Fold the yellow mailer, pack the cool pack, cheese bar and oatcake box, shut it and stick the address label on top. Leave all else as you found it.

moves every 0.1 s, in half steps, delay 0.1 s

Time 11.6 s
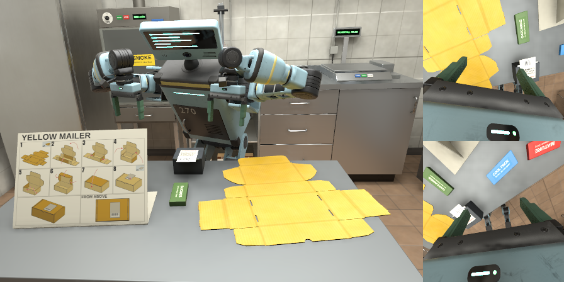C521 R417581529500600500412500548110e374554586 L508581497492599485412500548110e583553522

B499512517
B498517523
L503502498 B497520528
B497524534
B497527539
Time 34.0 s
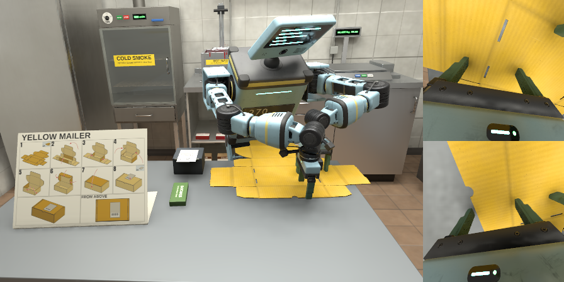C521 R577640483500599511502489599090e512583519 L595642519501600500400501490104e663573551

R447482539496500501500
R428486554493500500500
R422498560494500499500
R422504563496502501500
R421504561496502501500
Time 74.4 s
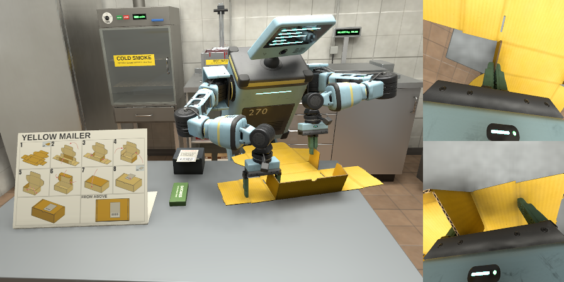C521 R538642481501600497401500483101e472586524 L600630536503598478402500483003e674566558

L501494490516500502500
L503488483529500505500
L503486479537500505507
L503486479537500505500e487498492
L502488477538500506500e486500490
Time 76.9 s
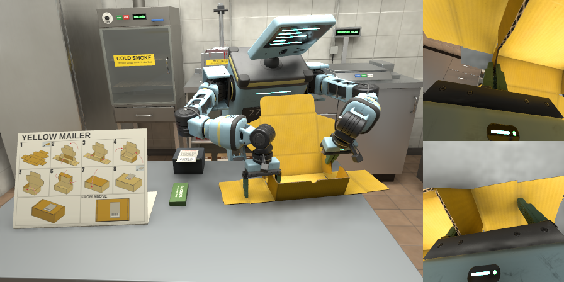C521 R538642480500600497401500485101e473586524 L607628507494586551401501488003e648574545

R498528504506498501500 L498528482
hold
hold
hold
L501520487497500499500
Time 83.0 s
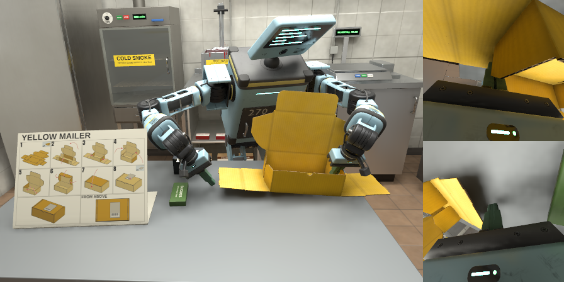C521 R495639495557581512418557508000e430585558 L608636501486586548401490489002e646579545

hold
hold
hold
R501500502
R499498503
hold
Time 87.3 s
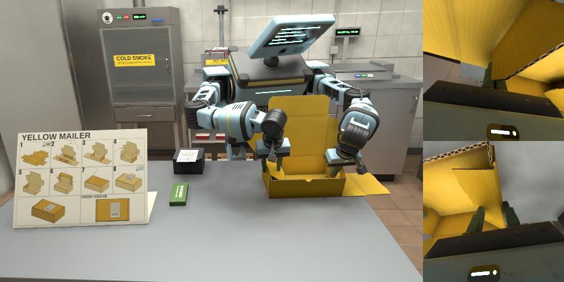C521 R548626496505594533400506500042e481578520 L608635501496588547401501489002e641578543

R501506494
L501504502
R501506502501500504500
hold
hold
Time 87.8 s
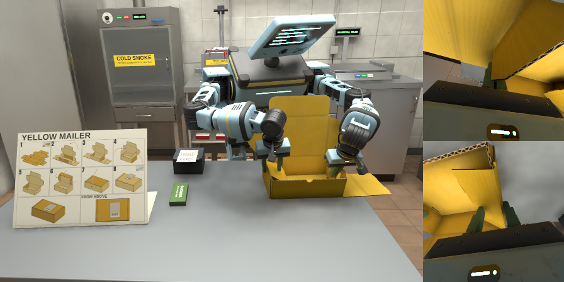C521 R549626495506594533400506500041e482578520 L608635500496588547401501490002e641578543

R501516502502500506510 L500508500
R501526502502500511497 L500510500
R499536503503500512500 L500512500
R494536502502500511489 L500514500
R494542502
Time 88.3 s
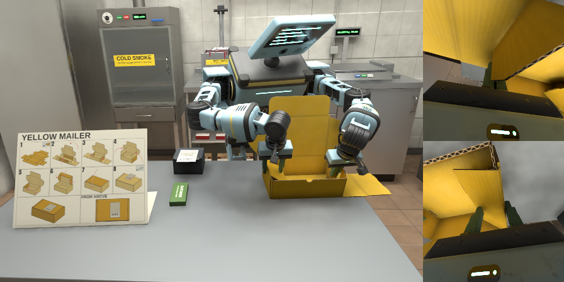C521 R549627495501594534400501500046e485578519 L608635500496588548401501489002e641578543

R492550503
R489556502
R489560502503500505490
R489560502
hold
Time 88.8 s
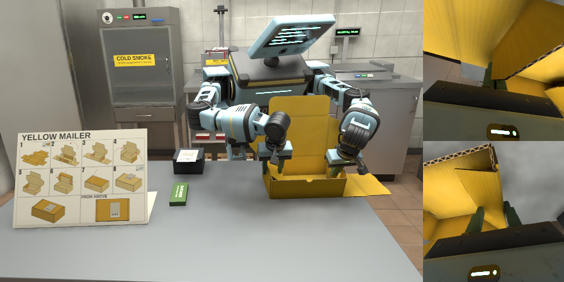C521 R549628495502594534400502499043e484579520 L608635500496588547401501489002e640578543

R492556503503502508495
hold
hold
hold
hold
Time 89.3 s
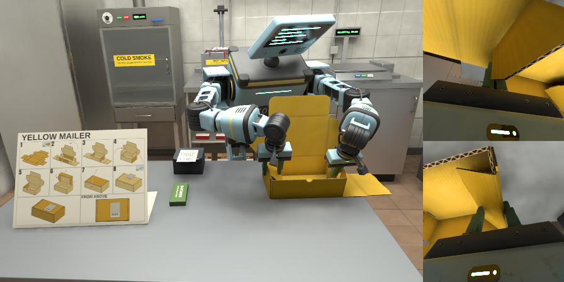C521 R549629495502594534400502500042e484580520 L608635500496588548401501489002e640578543

hold
hold
hold
hold
hold
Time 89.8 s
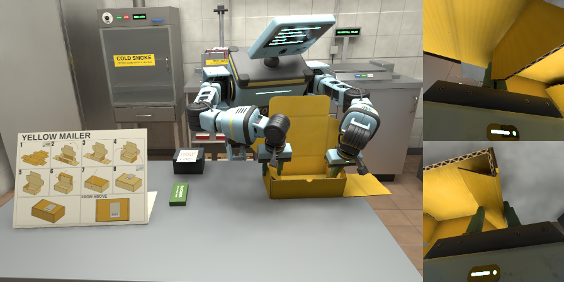C521 R549630495501594534400502500042e484580520 L608635500496588548401501489002e640578543

hold
hold
hold
L498514501
hold
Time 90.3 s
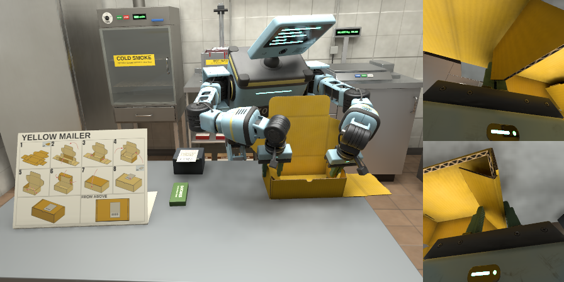C521 R549631495501594534400501500041e485580520 L608635500496588548401501489002e641578543

hold
hold
hold
hold
hold
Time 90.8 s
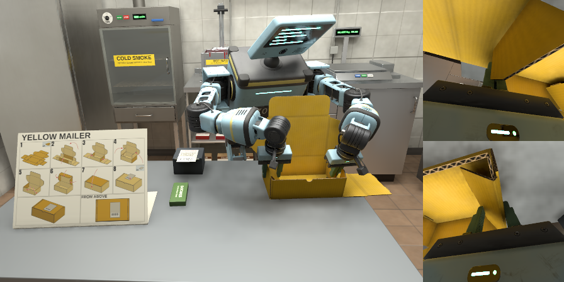C521 R548631495501594534400501500041e485581520 L608635500496588548401501490002e641578543

hold
R495528503501500504496
R495528503501500504508
hold
hold
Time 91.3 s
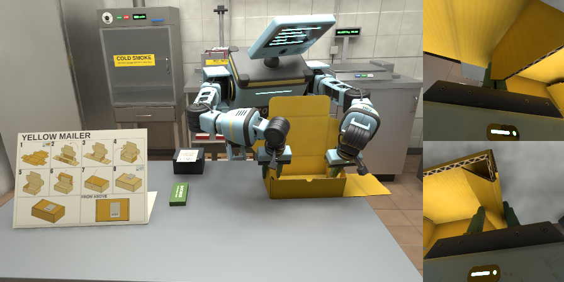C521 R548632495501594534400501500041e484581520 L608636500496588548401501489002e641578543

hold
hold
hold
hold
hold
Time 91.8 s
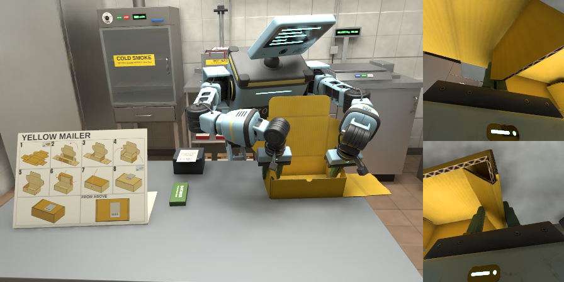C521 R548633495501594534400501500040e484581520 L608636500496588548401501490002e641578543

hold
R496516501502500503490
R496514501
R496512501501500504513
R501502502501502497500
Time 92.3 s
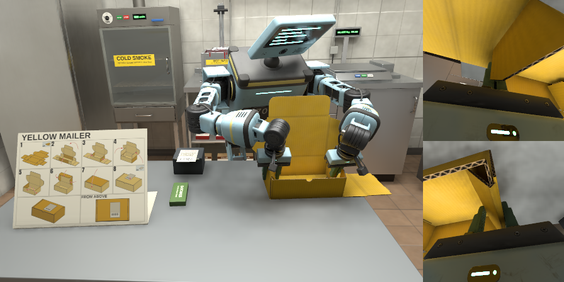C521 R548634495500594534400500500034e484581520 L608636500496588548401501490002e641578543

R504488499501506487500
R504472499500508478500
R504466499500508474500
R504474499501506480500
R501488497501504490500
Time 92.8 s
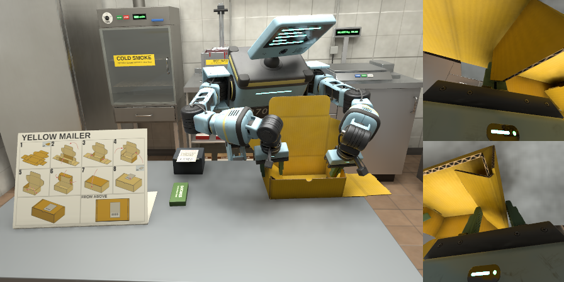C521 R549628495517592534401516506052e477582522 L608636500496587549401501490002e641578543

hold
hold
R502502499499500503497 L500514500497500499507
R500500500500496512500
R499500498500492522497
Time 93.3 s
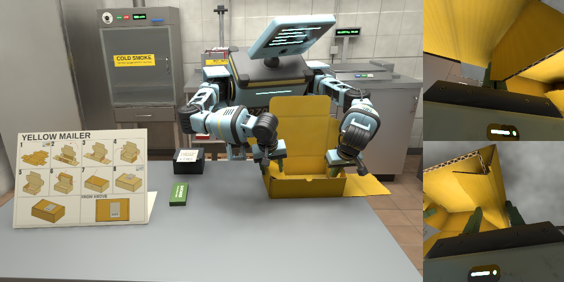C521 R549628495518592534402517507050e478581521 L608636500496588548401501490003e641578543

R496500498500490526500
R496498498500490526497 L499512503500500500521
R497500499501494516500
R500500500501498504497
R499502498
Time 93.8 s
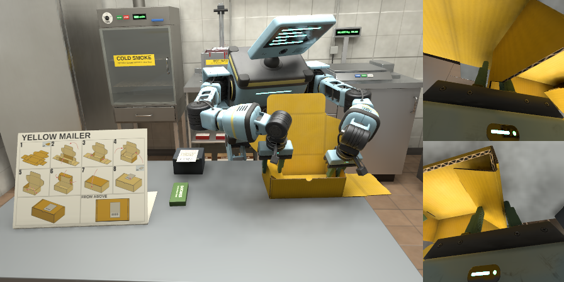C521 R549627495499594535400499500042e485578519 L608636500495588547401500490024e642578544

L502506499504500499500
L505502492507504500500
L506498487507510500500
L505496482510514501500
L503494483510514501500
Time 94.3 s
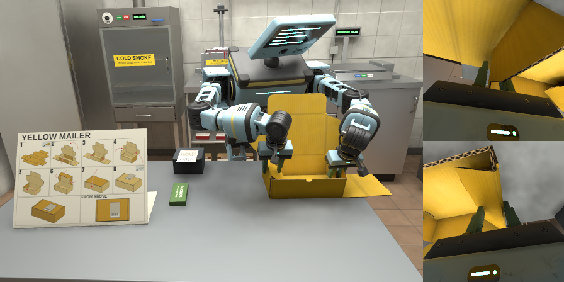C521 R549627495499594535400499500042e485579519 L609636498497587549400500494024e634578542

L500496493
hold
hold
L500500500500500500497
L500500500
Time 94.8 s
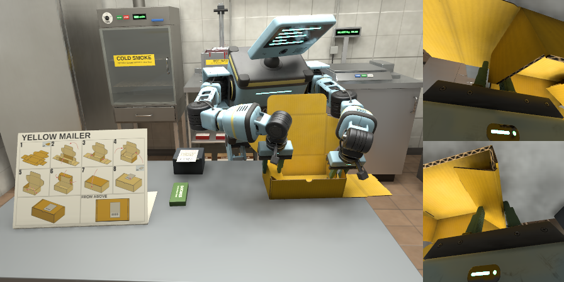C521 R549627495499594535400499500042e485578519 L609635496499585552400500499024e627579542

L500500500500500500497
hold
L500500500500500500497
hold
L500500500500500500497
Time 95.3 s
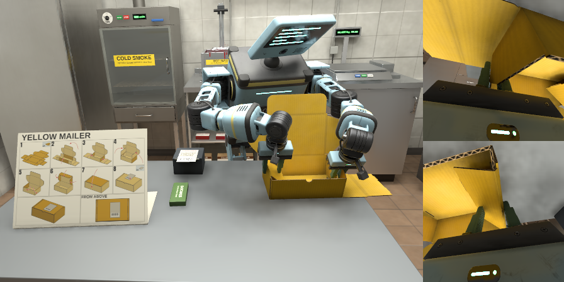C521 R549627495499594535400499500042e485578519 L609635496499585552400499499016e627579542

hold
L500500500500500500497
hold
L500500500500500500497
hold
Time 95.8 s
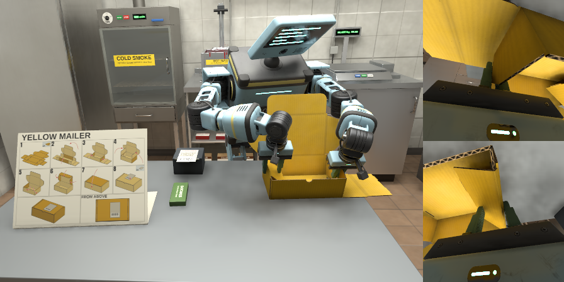C521 R549627495499594535400499500042e485578519 L609635496499585552400499499005e627579542

hold
hold
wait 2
L502502499498500501500
L501508497494500502500
L498514497487498502500
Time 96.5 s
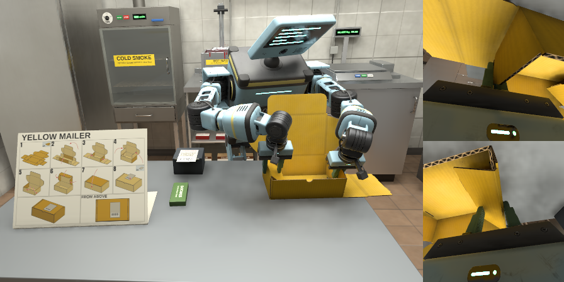C521 R549627495499594535400499500042e485578519 L609635496500586552400500500004e629578542

L499520496484498501500
L499522496485500503500
L499524496487500502497
L498522497487498502500
L498522497487498502500
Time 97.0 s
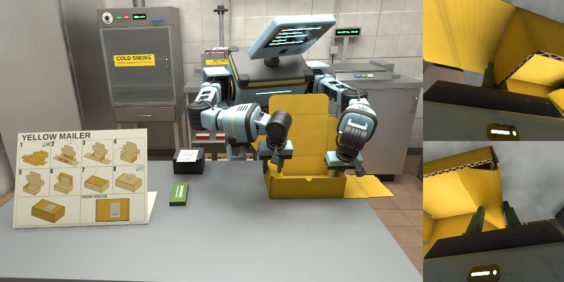C521 R549627495499594535400499500042e485578519 L608638495501592539400501500003e640577543

L498526497485498503507
hold
L500518500495498503500
hold
hold
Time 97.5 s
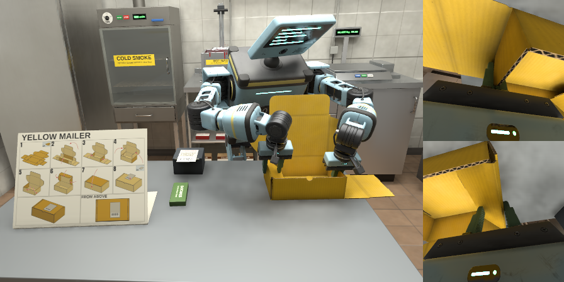C521 R549627495499594535400499500042e485579519 L608640495500595531400500500003e644577544

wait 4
R499502498
R498504497
hold
hold
hold
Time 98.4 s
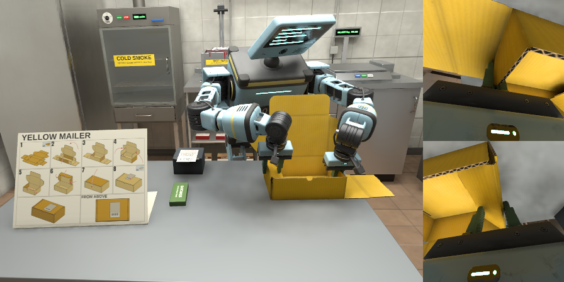C521 R548627495499594535400499499042e485579519 L608640494500595531400500500003e644577544

L501512502501500502527
hold
hold
hold
L502502499507500500500
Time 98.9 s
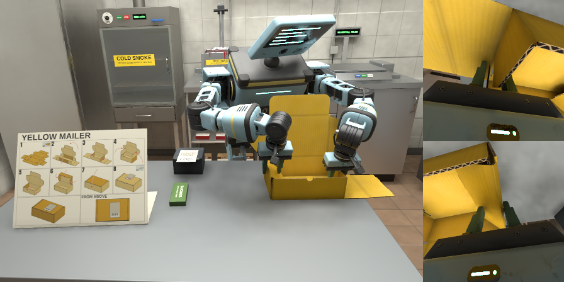C521 R548627495499594535400499500042e485579519 L608641495500595530400500500030e645578544

L505490497517500501500
L505482497524502501500
L505478497526502500500
L503480498521502499500
L500488500512502500500
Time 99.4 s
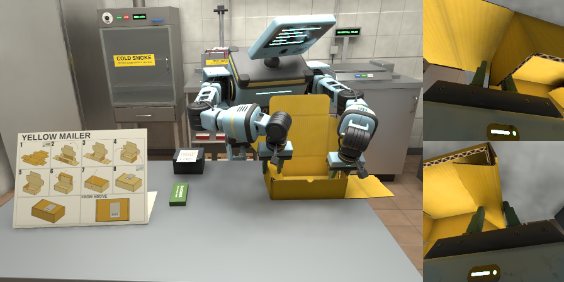C521 R548627495499594535400499500042e485579519 L609636493500589546400499501030e629578542

hold
hold
L500502500500500500470
hold
hold
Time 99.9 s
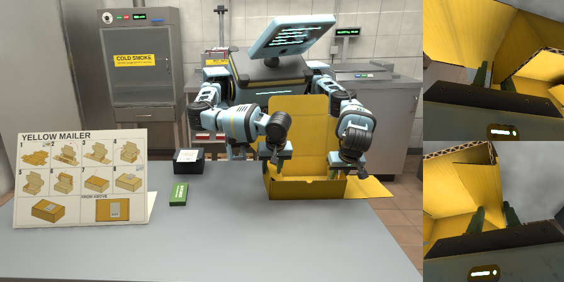C521 R548627495499594535400499500042e485579519 L609635493500588547400499501013e627578542

hold
hold
hold
L502504499498500501500
L502510499494500502500
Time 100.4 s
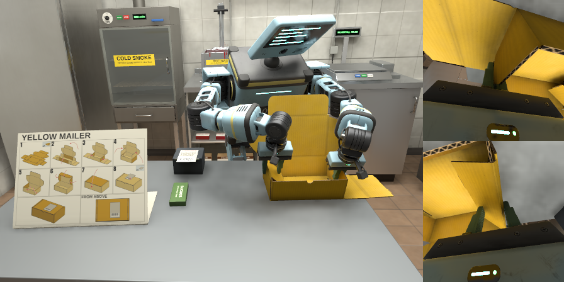C521 R548627495499594535400499500042e485579519 L609635493501588547400501502003e627578542

L502516499488500503500
L502524499485500503500
L502528499485500503500
L502532499487500502500
L500536500486500500500
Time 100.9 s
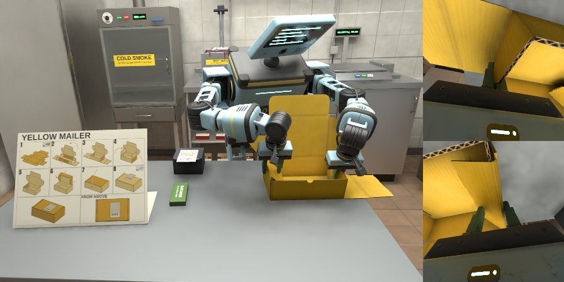C521 R548627495499594535400499500042e485579519 L608637493500593537400500502003e637577543

L501540502486500500500
L501542502488500500500
hold
hold
hold
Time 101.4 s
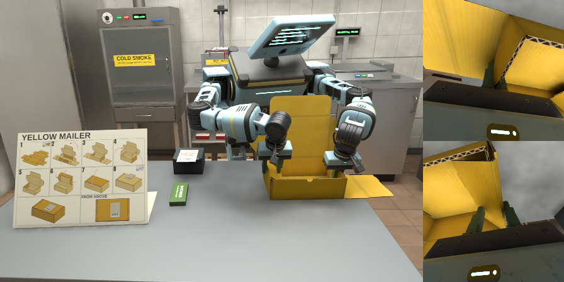C521 R548627495499594535400499500042e485579519 L608639493501596528400500502003e643577544

hold
R505512492
R504524488501502502496
R503532486
R501532487 L503528505504500502500
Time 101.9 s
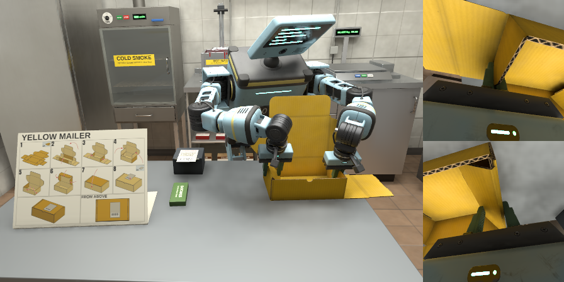C521 R548631494499594535400499501038e487580519 L608639493501596528400501502003e643577544

R499532491
R497534495e497506502
R496534498
R496528498500500500490
R495516496500500500462
